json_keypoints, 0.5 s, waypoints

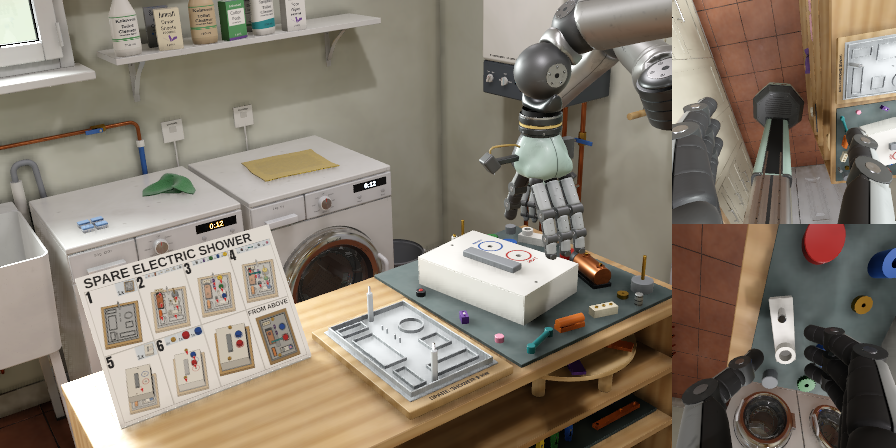R -3 -783 98, 2 2 -100, 82 57 3, 41, tips 0 -30 145, 23 29 147, 0 29 147, -23 29 147. L 484 -28 438, 0 0 -100, 0 -100 0, 126, tips 0 76 145, 23 -74 147, 0 -74 147, -23 -74 147. Base. Camera 1073 896 903, -27 -88 -38, -95 31 -6
{"right": {"points": [-5.4, -785.0, 218.0, -28.2, -800.4, 97.2, 22.2, -765.2, 98.9], "thumb": [0.0, -30.4, 144.5], "index": [23.0, 28.8, 146.6], "middle": [0.0, 28.8, 146.6], "ring": [-23.0, 28.8, 146.6]}, "left": {"points": [484.3, -27.9, 558.2, 484.0, -100.8, 438.1, 484.0, 45.3, 438.4], "thumb": [0.0, 75.8, 144.9], "index": [23.0, -74.1, 146.5], "middle": [0.0, -74.1, 146.5], "ring": [-23.0, -74.1, 146.5]}, "base": [0.0, 0.0, 0.000]}

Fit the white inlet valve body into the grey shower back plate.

{"right": {"points": [-4.3, -785.8, 154.4, -26.1, -801.3, 33.4, 24.9, -765.6, 35.6], "thumb": [0.0, -30.9, 144.6], "index": [23.0, 28.0, 146.6], "middle": [0.0, 28.0, 146.6], "ring": [-23.0, 28.0, 146.6]}, "left": {"points": [484.2, -28.1, 558.2, 484.1, -101.1, 438.1, 484.1, 45.0, 438.3]}, "base": [0.1, 0.1, 0.000]}
